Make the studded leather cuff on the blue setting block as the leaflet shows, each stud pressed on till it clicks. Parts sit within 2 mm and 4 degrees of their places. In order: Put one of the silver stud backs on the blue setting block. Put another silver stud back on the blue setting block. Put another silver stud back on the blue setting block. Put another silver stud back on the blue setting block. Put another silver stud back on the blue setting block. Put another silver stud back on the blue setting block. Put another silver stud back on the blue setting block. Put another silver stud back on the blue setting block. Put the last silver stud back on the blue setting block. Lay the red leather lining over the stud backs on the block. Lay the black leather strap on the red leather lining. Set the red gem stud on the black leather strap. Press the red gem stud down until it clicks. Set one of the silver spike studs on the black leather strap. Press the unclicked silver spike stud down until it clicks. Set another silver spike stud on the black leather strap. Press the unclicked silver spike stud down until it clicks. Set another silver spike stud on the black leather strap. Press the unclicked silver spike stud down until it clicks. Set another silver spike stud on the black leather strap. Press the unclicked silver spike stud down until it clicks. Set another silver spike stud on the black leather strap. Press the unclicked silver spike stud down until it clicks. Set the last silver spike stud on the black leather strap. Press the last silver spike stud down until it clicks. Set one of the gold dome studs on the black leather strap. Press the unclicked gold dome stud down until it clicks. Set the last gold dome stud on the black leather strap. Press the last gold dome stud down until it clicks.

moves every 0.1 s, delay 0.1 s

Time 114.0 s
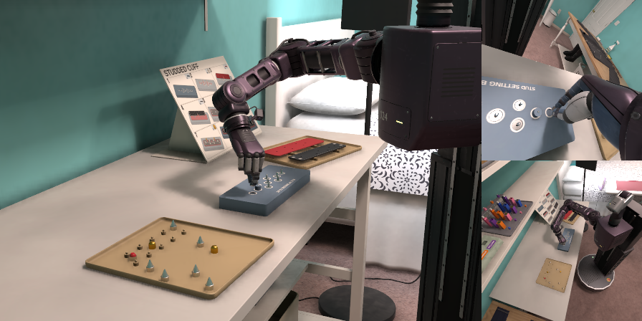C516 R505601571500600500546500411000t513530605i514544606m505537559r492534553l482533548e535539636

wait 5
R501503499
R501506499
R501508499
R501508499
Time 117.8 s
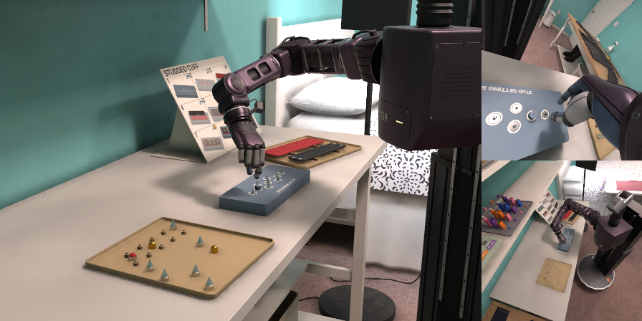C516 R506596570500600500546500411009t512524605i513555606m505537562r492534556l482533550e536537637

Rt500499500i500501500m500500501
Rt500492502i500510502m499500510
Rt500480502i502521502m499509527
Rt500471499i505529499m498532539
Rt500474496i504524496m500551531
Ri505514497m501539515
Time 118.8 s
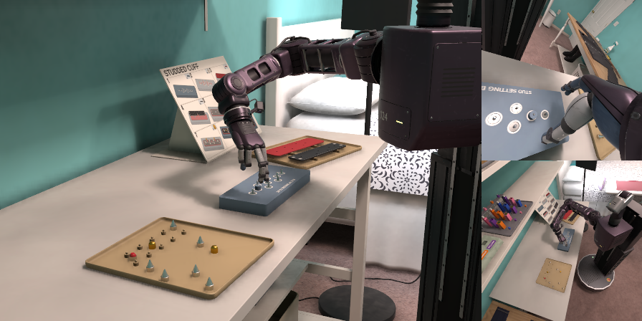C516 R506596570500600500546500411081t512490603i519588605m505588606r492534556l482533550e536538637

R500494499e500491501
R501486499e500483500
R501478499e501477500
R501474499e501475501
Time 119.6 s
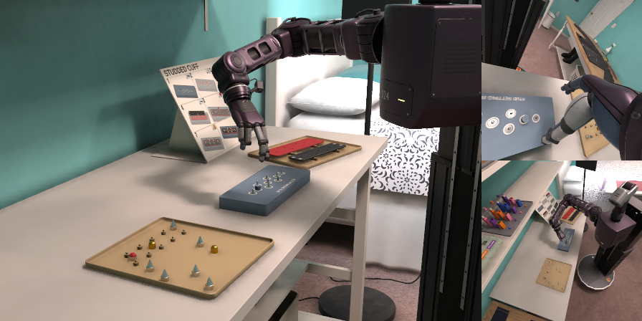C516 R506582571500600500546500411081t512490603i520588605m505589606r492534556l482533550e536523637

hold
R500500499
hold
hold
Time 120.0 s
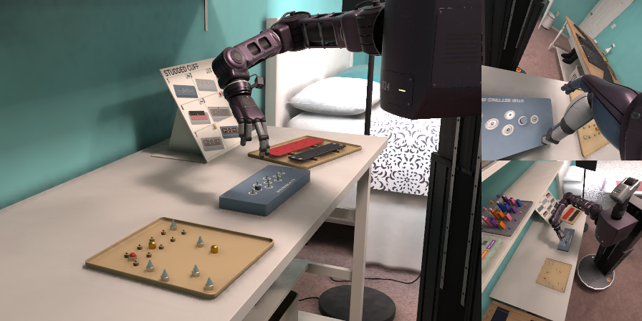C516 R506581570500600500546500411081t512490603i520588605m505589606r492534556l482533550e535522637

hold
B499499500
B497493500
B492483500
B487472500
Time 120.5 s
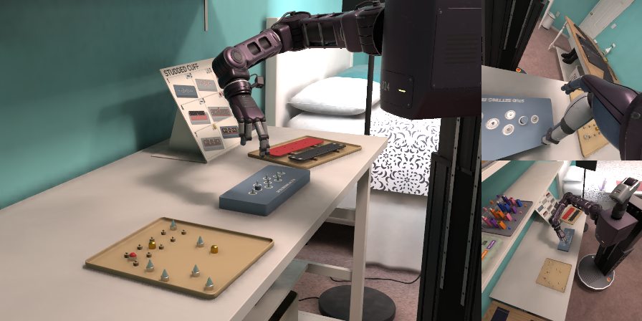C516 R506581572500600500546500411081t512490603i520588605m505589606r492534556l482533550e536522640

B482463500
B478455500
R501499501 B475449500
B474445500
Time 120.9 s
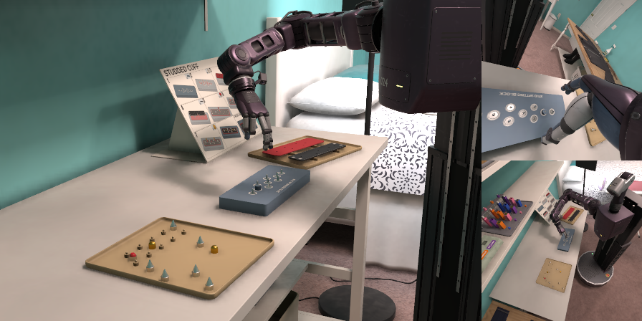C516 R509581588500600500546500411081t512490603i520588605m505589606r492534556l482533550e539522654

B474446500
B475447500
B477452501
B480458501
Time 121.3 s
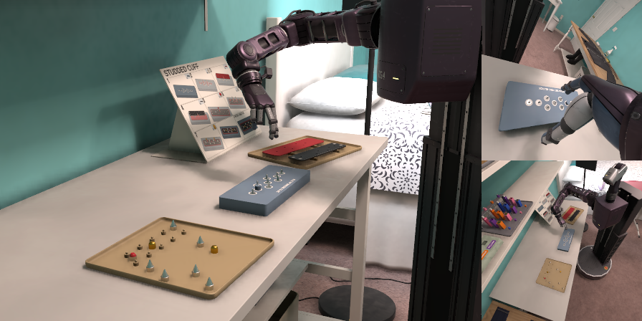C516 R514581617500600500546500411081t512490603i520588605m505589606r492534556l482533550e545522685

B484467500
B489477500
B494488500
hold
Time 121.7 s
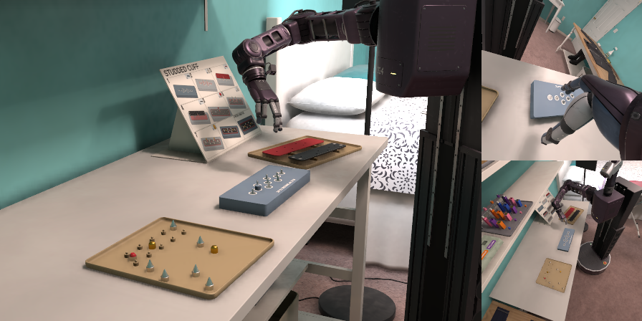C516 R517581631500600500546500411081t512490603i520588605m505589606r492534556l482533550e547522697

hold
hold
hold
hold
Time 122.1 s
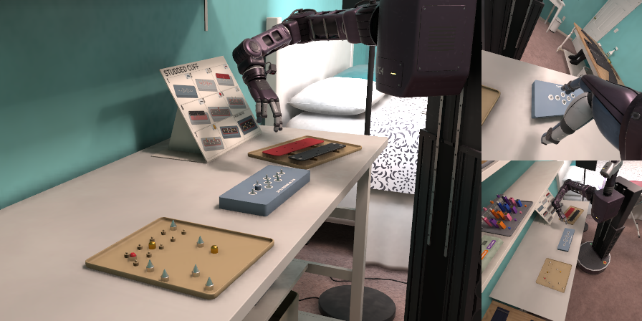C516 R517581630500600500546500411081t512490603i520588605m505589606r492534556l482533550e547522697

hold
hold
hold
hold
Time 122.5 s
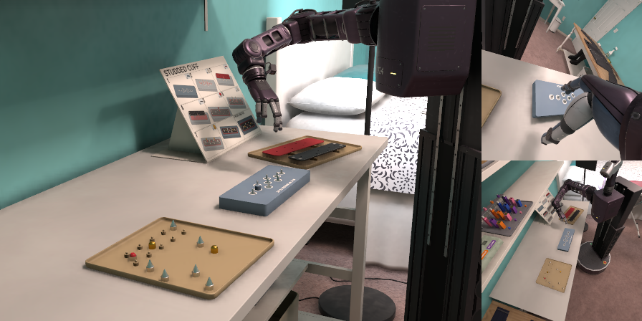C516 R517581631500600500546500411081t512490603i520588605m505589606r492534556l482533550e547522697

hold
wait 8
R503501505500499500500
R505504512500497500500
R510508525500493500500
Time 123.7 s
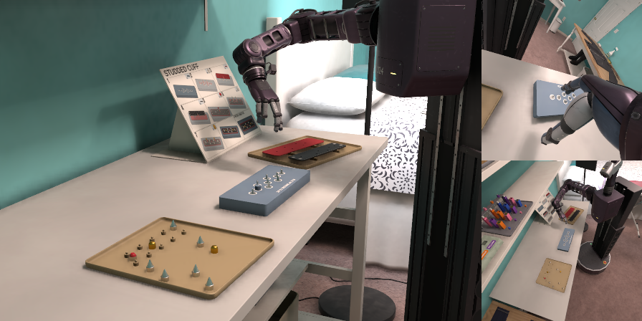C516 R518581632500600500547500412081t512490603i520588605m505589606r492534556l482533550e547522697

R514511535500490500500
R517513543500488500500
R519514547501488500500t501500501
R519513549501489500500
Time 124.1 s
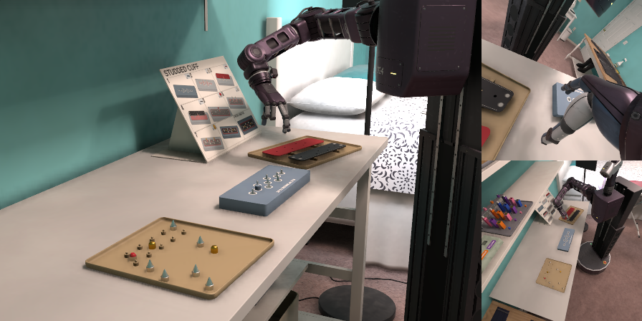C516 R524586647500600499559500420081t512490603i520588605m505589606r492534556l482533550e555520701

R519513550501490500500t500501501i501500500m500499500
R519512549501492500500
R519511550501493500500t500502501i500499501m500498500
R519510550500495500500
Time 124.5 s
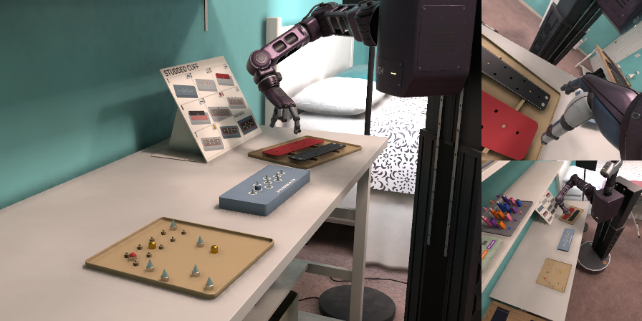C516 R533592671500600500570500429081t512491604i520587605m505588606r492534556l482533550e568516705

R519510548500497500500m500501500
R517513545501498500500t500501500m500499500
R514515538501498500500
R509515525
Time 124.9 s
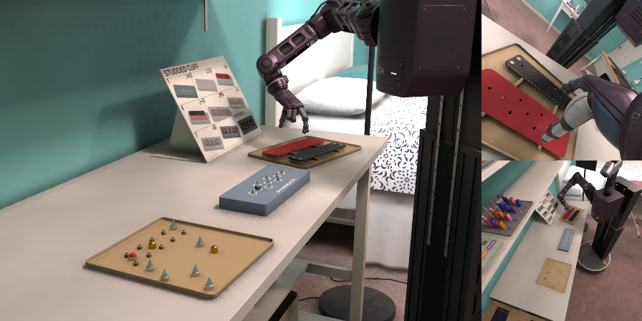C516 R539597688500600499573500431081t513492604i520586605m505588606r492534556l482533550e572513706

R505513512501499500500
R502508503
hold
R500500499
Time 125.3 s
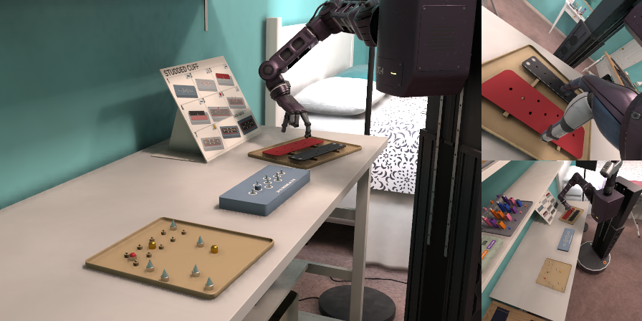C516 R541601693500600500573500432081t513493604i520586605m505587606r492534556l482533550e571514706

hold
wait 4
R499505500500500499500
R499511500499500498500
R498515501498500498500
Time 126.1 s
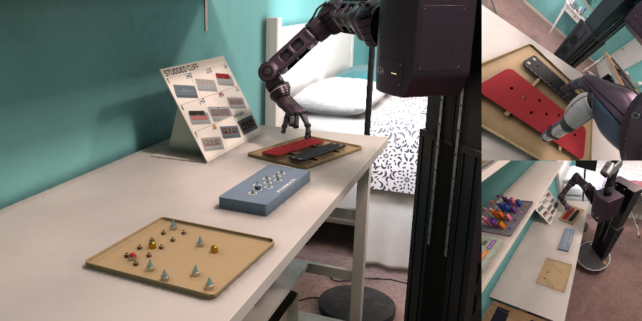C516 R541604694501600499573499432081t513493604i520586605m505587606r492534556l482533550e569515705

R498516500498500498500
R500516500
R500513499
R500510499
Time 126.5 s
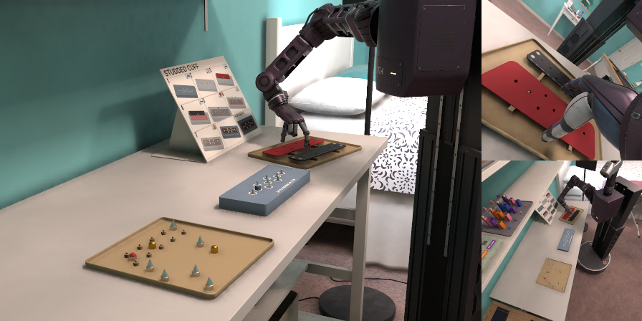C516 R541610694503600497573496432081t513493604i520586605m505587606r492534556l482533550e565519704

R500507499
R500504499
R500502499
hold
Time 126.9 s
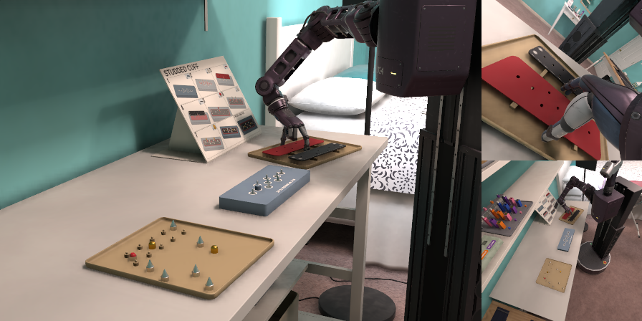C516 R541612694503600497573496432081t513493604i520586605m505587606r492534556l482533550e563520704

hold
Rt500507501i500493501m500495500
Rt500513501i500487501m500489500
Ri500488500m500489500
Rt500502500i500502500m501500500
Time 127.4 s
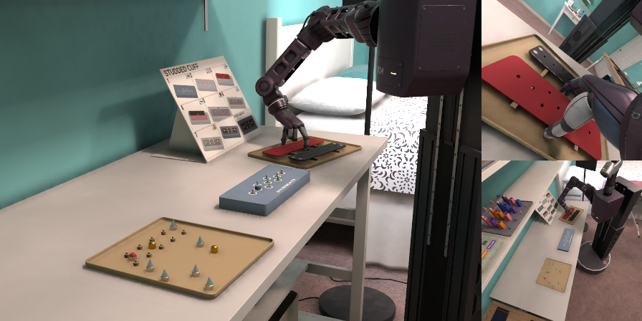C516 R541612694503600498573496432069t513499605i520579606m505582606r492534556l482533550e563520704

Rt500506501i500501500m500501500r500500498l500500498
Rt500506501m500501500
Rt500507500i500497500m500497500r500500497l501500498
Rt500506500l501500498
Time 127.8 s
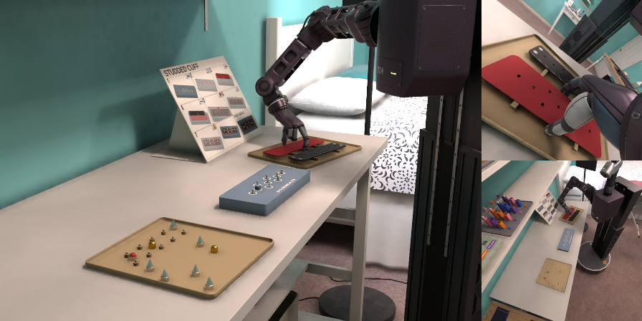C516 R541612694503600498573496432066t513501605i520579606m505580606r492534554l482533548e563520704

Rr500500498
Ri500496500m500497500r500500498l500500498
Rr500500498l500500498
Rt500506500
R500497499
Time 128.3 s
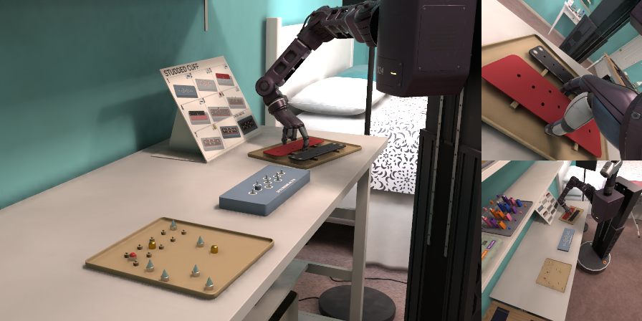C516 R541612694503600498573496432064t513502605i520579605m505579606r492533551l482533545e563520704

R501491500r500501499l500501499
R501485500
R501479499501500501500
R501478498502500502500
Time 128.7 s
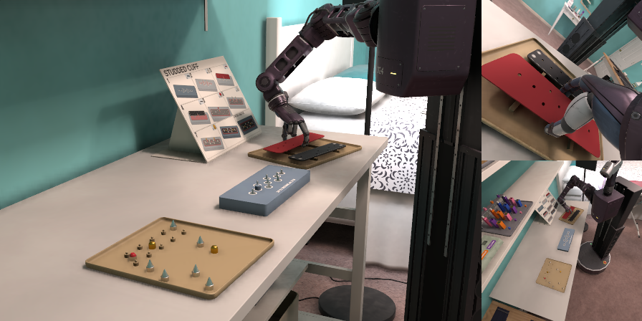C516 R541608694503600498573497432064t512502605i520579605m505579606r492534550l482534545e565518704

R500480499t501506501m500497500r499501499
R500486499501500501500
hold
R500498499
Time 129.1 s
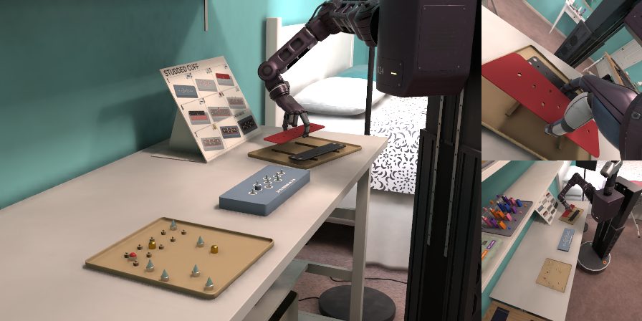C516 R541601694500600500574500432064t513502605i520579605m505579606r491535549l482534544e571514706

hold
hold
hold
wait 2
R500493499
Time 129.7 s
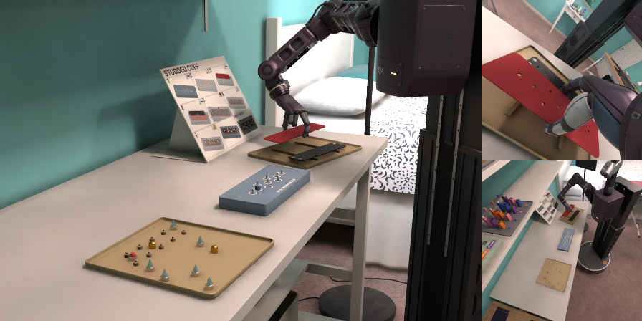C516 R541601694500600500573500432064t513502605i520579605m505579606r491535549l482534544e571514706

R500485497
R501476490e509490501
R501473481500499500500e508484500
R501479466500497500500e501486499
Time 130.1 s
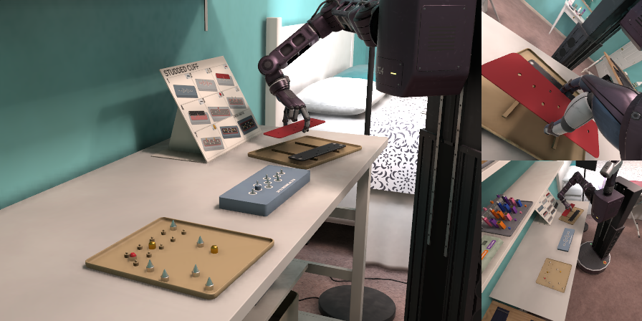C516 R541594692500600500574500432064t513502605i520579605m505579606r491535549l482534544e574510706

R501489452499496500500e493492498
R501497444499496500500
R501502442499496500500
R501504442499496501500
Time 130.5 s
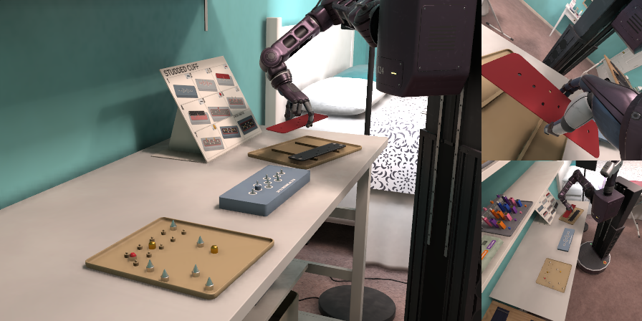C516 R542590676500600500577500436064t513502605i520579605m505579606r491535549l482534544e572508705

R501504442499496501500
R499503442499496500500
R496502441499496500500
R492500443499496501500
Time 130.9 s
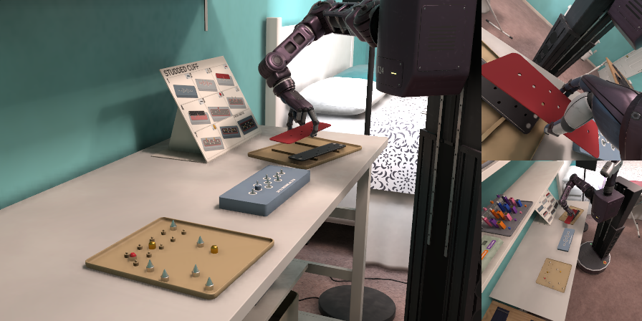C516 R542592652499600500580500441064t513502605i520579605m505579606r491535549l482534544e562517704

R489499442498496501500
R486499444499496500500e458531472
R483498445499496500500e456526466
R480497446499496501500e456517462
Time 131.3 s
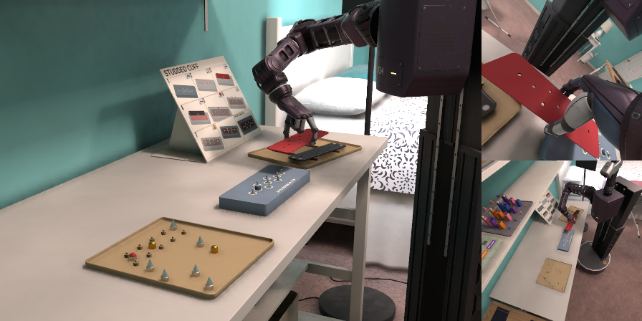C516 R536592626499600498584500446064t513502605i520579605m505579606r491535549l482534544e541533691

R479496447499496501500e457507459
R478495447499496501500e457497455
R478496448499496500500t499506500i499496501e461493453
R479500451499496500500e467493453
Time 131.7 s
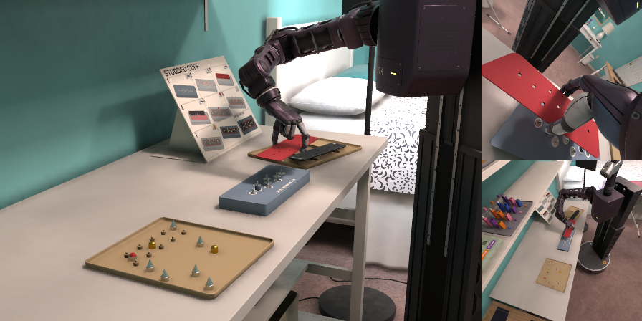C516 R526590604498600497587500451064t513502605i520579605m505579606r491535549l482534544e523534672

R481504457499497501500e476498458
R487508471499498501500e487503472
R494510485499499501500
R499508495
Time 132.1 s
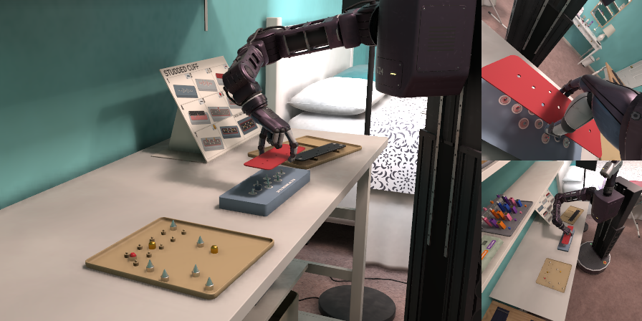C516 R519592588499600496589499455064t512502605i520578606m505579606r491535549l482534544e516535659

hold
hold
hold
hold
Rt501506500
